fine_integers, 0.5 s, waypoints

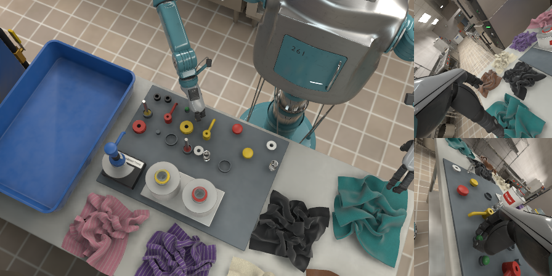R 328 -293 933, 0 0 -100, 76 64 0, 11, tips 16 32 124, 24 58 126, 7 58 126. L 381 318 1244, 0 0 -100, -100 0 0, 96, tips 15 12 123, 21 -106 124, 4 -106 125. Base. Camera 868 -6 2198, -34 -16 -93, -43 90 0
32848,-29264,93267,-13239,-28484,66,1122,1551,3210,12442,2405,5844,12574,657,5819,12614,38081,31821,124385,22216,-22204,1,9600,1522,1199,12310,2118,-10568,12423,410,-10622,12529,0,0,0

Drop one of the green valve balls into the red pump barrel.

33391,-29014,95175,-13363,-28414,77,0,1613,3655,12282,2385,5400,12463,661,5702,12418,38052,31811,124375,22216,-22205,0,9600,1522,1199,12310,2118,-10568,12423,411,-10622,12529,0,4,0
